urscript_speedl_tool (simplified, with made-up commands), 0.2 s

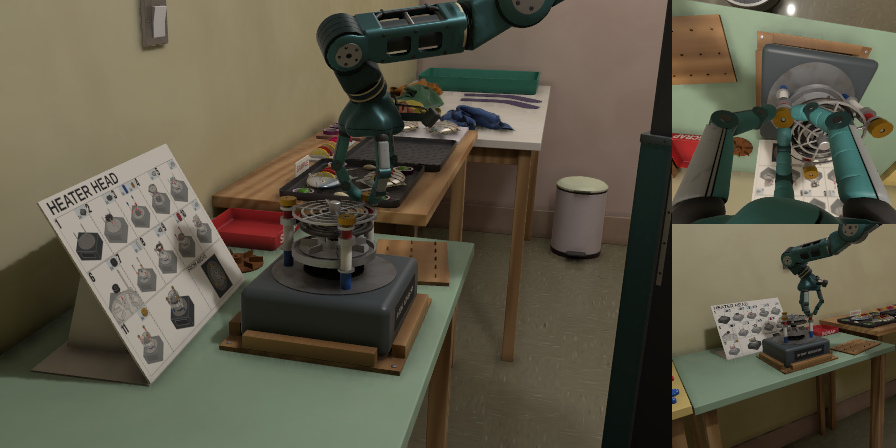R 56 313 1168, 0 100 0, -63 0 -78, 21, tips 0 -19 152, 15 9 152, -17 10 152. Base. Camera 517, 0 30 95, 100 -1 0

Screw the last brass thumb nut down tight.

speedl(in_tool([0.000, 0.000, 0.000, 0.00, 0.00, -0.46]), a=5)
rq_move(217)
set_thumb([0.000, -0.024, 0.006])
set_index([0.024, 0.013, 0.008])
set_middle([-0.024, 0.013, 0.008])
set_base([0.000, 0.000, 0.00])
